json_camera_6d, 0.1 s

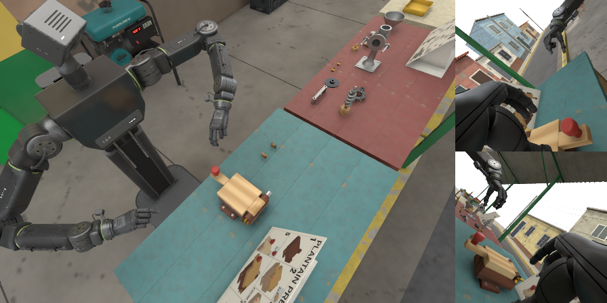R -261 223 780, 70 17 70, 63 -60 -48, 37, tips 13 5 105, 13 73 106, 5 37 62, -8 34 56, -18 33 50. L -37 -44 872, 9 82 57, 32 -56 76, 44, tips 13 -11 105, 20 -67 105, 5 -68 105, -9 -34 55, -18 -33 50. Base. Camera 923, -9 -54 -84
{"right": {"position": [-0.261, 0.223, 0.780], "rotation": [-0.337, -0.777, 0.531, 0.634, -0.605, -0.483], "gripper": 0.037, "thumb": [0.013, 0.005, 0.105], "index": [0.013, 0.073, 0.106], "middle": [0.005, 0.037, 0.062], "ring": [-0.008, 0.034, 0.056], "little": [-0.018, 0.033, 0.050]}, "left": {"position": [-0.037, -0.044, 0.872], "rotation": [-0.942, -0.116, 0.315, 0.323, -0.564, 0.760], "gripper": 0.044, "thumb": [0.013, -0.011, 0.105], "index": [0.020, -0.067, 0.105], "middle": [0.005, -0.068, 0.105], "ring": [-0.009, -0.034, 0.055], "little": [-0.018, -0.033, 0.050]}, "base": [0.000, 0.000, 0.000]}

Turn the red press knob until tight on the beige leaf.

{"done": true}
